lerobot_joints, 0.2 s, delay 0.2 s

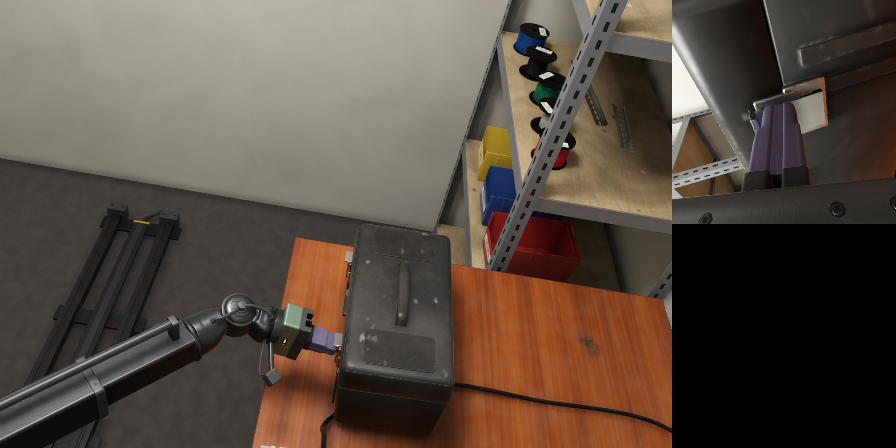R joints -44 153 152 -73 -46 -12, 734 490 141, 98 -1 -21, -21 -1 -98, 0. Torso joints 448. Camera 680 -310 1210, 2 72 -69, 99 10 13
{"j1.pos": -44.2, "j2.pos": 152.5, "j3.pos": 152.5, "j4.pos": -73.2, "j5.pos": -45.9, "j6.pos": -12.3, "grip.pos": 0, "t1.pos": 448.5}

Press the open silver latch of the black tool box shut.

{"j1.pos": -46.6, "j2.pos": 133.3, "j3.pos": 133.4, "j4.pos": -72.8, "j5.pos": -48.4, "j6.pos": -12.0, "grip.pos": 43, "t1.pos": 448.5}
